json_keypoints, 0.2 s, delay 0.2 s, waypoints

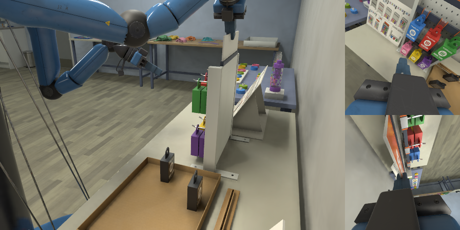R 749 6 1218, 25 43 -87, -86 50 -1, 3. L 511 194 1053, 84 -4 -54, 0 -100 8, 0. Base. Camera 436 -893 1301, 11 92 -38, 99 -12 0
{"right": {"points": [718.6, -44.9, 1321.8, 758.9, 0.3, 1217.6, 739.1, 11.9, 1217.5]}, "left": {"points": [410.0, 199.5, 1117.8, 510.7, 184.4, 1053.5, 510.8, 204.3, 1052.0]}, "base": [0.0, 0.0, 0.000]}

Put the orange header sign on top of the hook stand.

{"right": {"points": [717.2, -47.4, 1312.1, 756.4, -0.7, 1208.2, 739.1, 9.4, 1208.2]}, "left": {"points": [410.3, 201.0, 1118.2, 510.7, 184.2, 1053.9, 511.1, 204.5, 1052.4]}, "base": [-0.4, -0.5, 0.000]}
